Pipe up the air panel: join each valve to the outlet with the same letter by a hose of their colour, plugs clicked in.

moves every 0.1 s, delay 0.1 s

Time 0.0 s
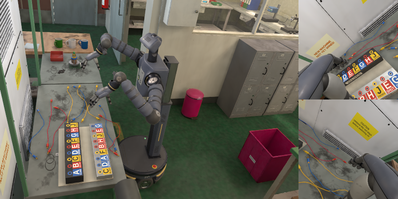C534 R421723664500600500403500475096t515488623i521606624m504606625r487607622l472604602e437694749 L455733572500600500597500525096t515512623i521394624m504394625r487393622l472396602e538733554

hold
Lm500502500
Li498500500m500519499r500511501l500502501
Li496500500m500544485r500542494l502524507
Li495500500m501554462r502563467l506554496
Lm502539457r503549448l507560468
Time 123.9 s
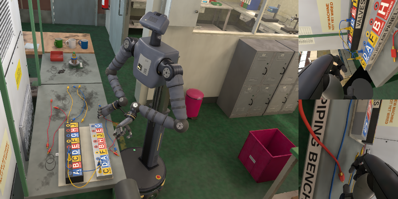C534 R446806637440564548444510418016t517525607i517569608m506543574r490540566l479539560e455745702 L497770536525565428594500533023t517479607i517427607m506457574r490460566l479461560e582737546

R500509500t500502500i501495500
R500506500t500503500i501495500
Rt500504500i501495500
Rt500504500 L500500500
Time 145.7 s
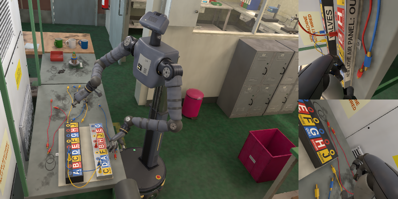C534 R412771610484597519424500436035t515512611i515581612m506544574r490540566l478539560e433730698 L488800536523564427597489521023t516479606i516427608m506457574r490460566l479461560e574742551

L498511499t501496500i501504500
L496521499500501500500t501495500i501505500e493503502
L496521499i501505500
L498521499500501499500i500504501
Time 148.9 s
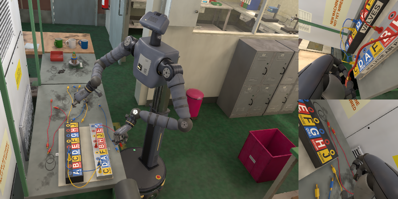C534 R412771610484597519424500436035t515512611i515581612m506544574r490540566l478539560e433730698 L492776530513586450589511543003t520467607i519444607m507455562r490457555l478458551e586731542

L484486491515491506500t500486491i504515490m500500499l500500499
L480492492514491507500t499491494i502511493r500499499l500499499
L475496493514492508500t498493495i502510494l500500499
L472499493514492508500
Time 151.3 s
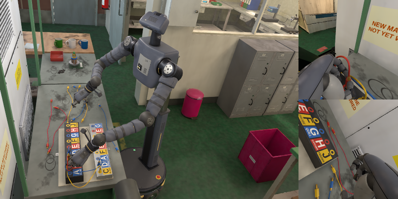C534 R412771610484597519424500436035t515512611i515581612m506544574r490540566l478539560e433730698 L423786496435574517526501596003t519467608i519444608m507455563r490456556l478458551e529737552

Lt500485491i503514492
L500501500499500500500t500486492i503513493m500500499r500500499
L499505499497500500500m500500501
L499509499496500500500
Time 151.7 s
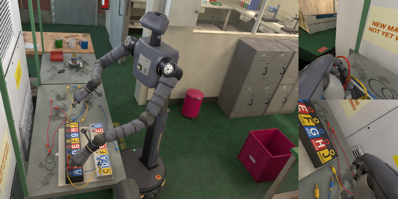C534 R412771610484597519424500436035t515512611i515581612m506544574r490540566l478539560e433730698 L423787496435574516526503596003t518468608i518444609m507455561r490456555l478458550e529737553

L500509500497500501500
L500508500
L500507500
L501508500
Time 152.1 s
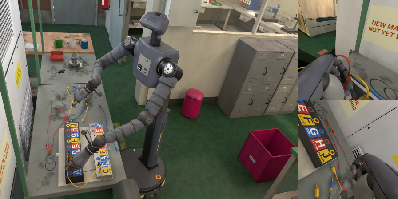C534 R412771610484597519424500436035t515512611i515581612m506544574r490540566l478539560e433730698 L422790496434574513526506596003t519468608i518444609m507455562r490456555l478458550e527737554

L502511500500500499500t501483490i504516490m500500501r500501501l500501501
L502513500501500498500t501481488i504518488
L501510500t501478486i505520486
Lt501476485i505521485
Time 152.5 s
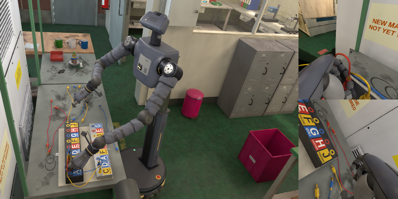C534 R412771611484597519424500436035t515512611i515581612m506544574r490540566l478539560e433730698 L422792496435574513526506596003t520467608i519444608m507455563r490457556l478458551e526737554

Lt501474483i505523483
Lt501473481i506524481
Lt501474482i505524482
L501504500500500499500t500479487i504518487m500501502r500501502l501500501
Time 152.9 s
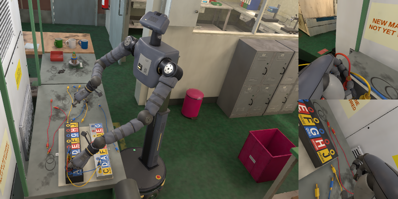C534 R412771611484597519424500436035t515512611i515581612m506544574r490540566l478539560e433730698 L422792496435575513526506596003t520467608i519444608m507455563r490457556l478459551e526737554

L500501500500500500500t499491495i501504496m500502507r500502506l501502506
L500501500t498501499i499494499m500500508r500503506l501501505
L500500500500500499500t498502499i499493499m500500509r500501507l501502506
L500498500498500492500t497503499i499493500l501501504
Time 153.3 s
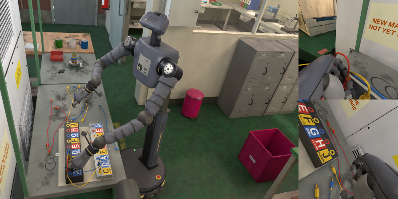C534 R412771610484597519424500436035t515512611i515581612m506544574r490540566l478539560e433730698 L422792496435575513526506596004t519467607i518441607m507456570r490460562l478460556e526737554

L500495500497500486500t498502500r500499503
L499494501496499483500i500499500r500500502
L500496501496499482500t500499500
L500495501496500482500t501499500i500501500
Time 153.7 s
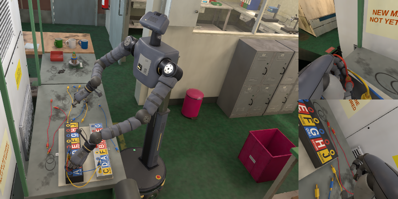C534 R412771610484597519424500436035t515512611i515581612m506544574r490540566l478539560e433730698 L423791496452587510527504596009t517470606i518436607m507456575r490460566l479461559e523735554

L500496501496500482500
L500496500496499482500
L500496500497499483500
L500497501498500489500
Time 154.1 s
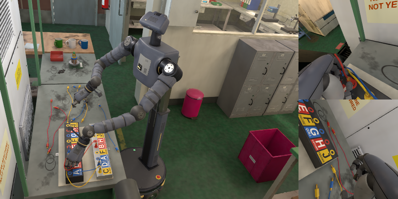C534 R412771610484597519424500436035t515512611i515581612m506544574r490540566l478539560e433730698 L424790496477597505526501596008t518469606i518437607m507456575r490460566l479461559e514729553

hold
hold
hold
hold
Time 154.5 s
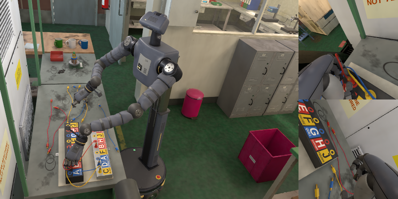C534 R412771610484597519424500436035t515512611i515581612m506544574r490540566l478539560e433730698 L424789496484599505527500596008t518469606i518437607m507456575r490460566l479461559e510725553

Lt500497500i500504500
Lt500496500
Li501504500
Lt500497500i501505500
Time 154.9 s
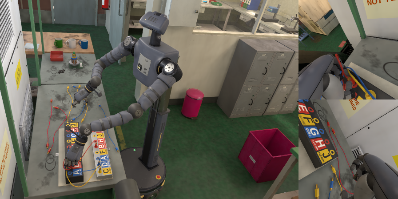C534 R412771610484597519424500436035t515512611i515581612m506544574r490540566l478539560e433730698 L424789496484599505527500596003t518466606i518440607m507456575r490460566l479461559e510725553

hold
Lt500498500i500505500
Lt500499498i500504498m500500499r500500499
Lt500497498i500504498m500500498r500500498l500500499
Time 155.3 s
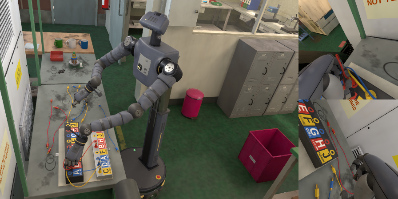C534 R412771610484597519424500436035t515512611i515581612m506544574r490540566l478539560e433730698 L424789496483599505527500596000t518464606i519444608m507456574r490460566l479461559e510725553

Lt501496497i501505497m500500497r500500497l500499498
Lt501495498m500500497
Lt501494497i501506497r500499498l500499498
L500501500t501493497i502507497m500500498
L500503500r499499499
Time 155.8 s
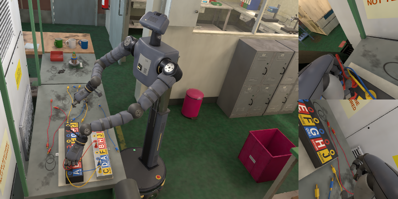C534 R412771610484597519424500436035t515512611i515581612m506544574r490540566l478539560e433730698 L424789496483599505527500596000t518464606i519445608m507456571r490459563l479460557e510725553

L501508500t501492496i501508496r499500499l500500499
L502513500501500498500
L504518500t501490496i501509495m500500499r500500499
L505522501502499497500
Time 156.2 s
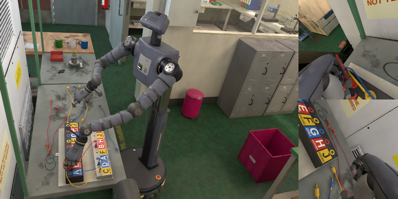C534 R412770611484597519424499436035t515512611i515581612m506544574r490540566l478539560e433730698 L424790496484599505527500596000t518464605i519445607m507456570r490459562l478460556e508723553

L505522501t501489496i502510495m500500499l501500499
hold
Lt501488495i499511495m500500499r500499499
hold
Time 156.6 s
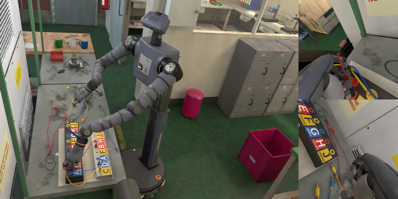C534 R413770611483597519424499435035t515512611i515581612m506544574r490540566l478539560e433730698 L425791496484599505526499597000t518465605i525445606m507456568r490459561l479460555e507722553

hold
hold
L504517500501500498500t504487495i502513494m500500499r500500499l500500499
Rt501503496i501497496 L503516500
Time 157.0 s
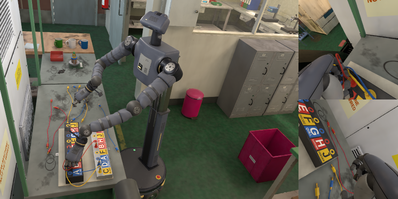C534 R413770611484597519424499436035t515512611i515581612m506544574r490540566l478539560e433730698 L424791496484599505526499596000t515464604i519444606m507456568r490458561l479460555e507722553

R500504503498499501500t501505496i501495496 L501510501500500499500t503492498i501507497m500500501r500500501l500500501
R504508510496498503500t501504496i501496497 L499503501499500500500t501504501i498495500m500501504r500500502l500500503
R507512517494497505500t501504498i501496499 L499501501t501512502i498484501m499500506r500500504l500500503
R511513522493496506500t500502499i500498499 L499500501500500501500t500515502i497481501m499500505l500500503
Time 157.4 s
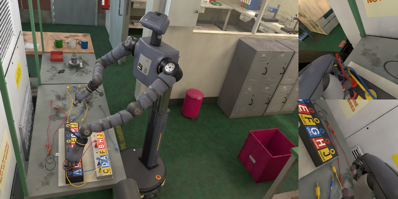C534 R414772613481597515425496434028t516517607i516577608m506544574r490540566l478539560e434730703 L425791496484599505527500596000t516465604i519444606m507456569r490459561l478460556e509724554

R514513525493496507500t500507499i501493498m500500498r500500498l501501498 L501499502t501514502i498488501m500500503
R515512526494496508500t500501500i500498500m500499500r499500500l501500500 L503495500t500506500r500500502
R514512525497497508500t501506499i501494499m500500499r500500499l500500499 L511483498499501499500t500501500l500501501e518511492
R513513523499498507500t500499500i499502501m500500501r500500501l500500501 L519471496498501499500r500501501
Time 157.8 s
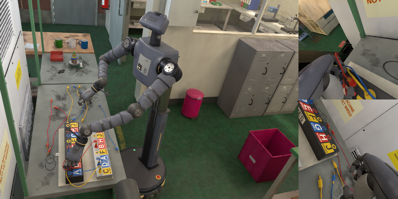C534 R419778625470595503431480431021t516521606i517571607m506543573r490540565l479539559e441727722 L425790496483599504527500596024t517481606i517427607m506457574r490459565l478460558e513727552

R514514522501500508500 L529477502495505498500r500501501l501501501
R514514524503501509500t500497501 L537491510491509496500
R514513524506502508500e510502509 L538506519488511494500
R513512523508503507500e509504504 L534514524487511493500
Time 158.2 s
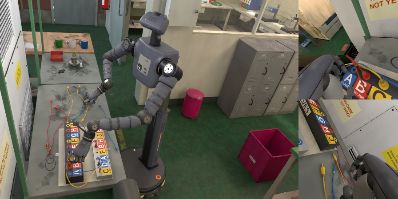C534 R423783634459591504433473430022t516521606i517573607m506544574r490540566l479539560e445726728 L437782498487599497534507594023t517480606i517427607m506457574r490460566l479461560e527736551

R511512521508504506500e510506501 L529516527488509491500
R510511519509505506500 L526513528488508490500
R510510517510505505500 L524508529488508489500
R510509517510505503500 L523503530489507488500
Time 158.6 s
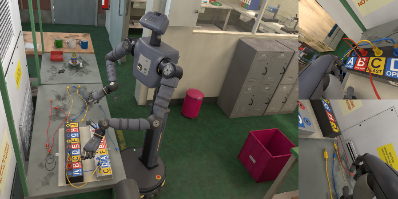C534 R427788644451585516432474431023t517521606i517573607m506544574r490540566l479539560e450729729 L450787509499598480548518586023t516480606i517427607m506457574r490460566l479461560e543744555

R510509516511505502500 L522499531490506487500e513505505
R508509516511505502500 L521498531490506487500e510504505
R508509515510506501500 L520498531490506487500e507504506
R508509515510506499500 L520499531491505486500
